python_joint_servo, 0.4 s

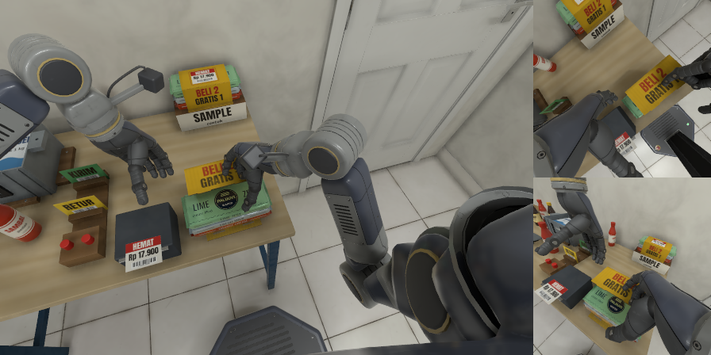R joints 22 19 -34 132 30 -102 31, 378 -48 178, -8 44 -89, 98 20 1, 52, tips 15 0 124, 15 92 125, 6 43 74, -10 40 66, -21 39 60. L joints 35 85 -75 95 91 -99 56, 408 92 199, -62 -7 -78, -78 14 61, 96, tips 15 29 113, 22 -122 114, 4 -123 115, -13 -123 111, -29 -118 91. Torso joints 583. Base. Head -18 56. Camera 101 -22 612, 53 -17 -83, -31 -95 0
right.servo_j([0.375, 0.338, -0.593, 2.300, 0.529, -1.781, 0.546])
right.gripper.move(0.052)
right.move_thumb(0.015, 0.000, 0.124)
right.move_index(0.015, 0.092, 0.125)
right.move_middle(0.006, 0.043, 0.074)
right.move_ring(-0.010, 0.040, 0.066)
right.move_little(-0.021, 0.039, 0.060)
left.servo_j([0.605, 1.476, -1.315, 1.652, 1.593, -1.724, 0.974])
left.gripper.move(0.096)
left.move_thumb(0.015, 0.029, 0.113)
left.move_index(0.022, -0.122, 0.114)
left.move_middle(0.004, -0.123, 0.115)
left.move_ring(-0.013, -0.123, 0.111)
left.move_little(-0.029, -0.118, 0.091)
torso.move(0.583)
base.move(0.000, 0.000, 0.000)
head.move(-0.313, 0.974)

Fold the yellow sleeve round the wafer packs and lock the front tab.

right.servo_j([0.440, 0.203, -0.566, 2.330, 0.600, -1.767, 0.449])
right.gripper.move(0.053)
right.move_thumb(0.016, 0.001, 0.124)
right.move_index(0.015, 0.093, 0.126)
left.servo_j([0.418, 1.424, -1.387, 1.420, 1.557, -1.642, 1.049])
left.move_thumb(0.015, 0.028, 0.113)
left.move_index(0.022, -0.121, 0.114)
left.move_ring(-0.013, -0.124, 0.110)
left.move_little(-0.029, -0.119, 0.090)
head.move(-0.312, 0.973)
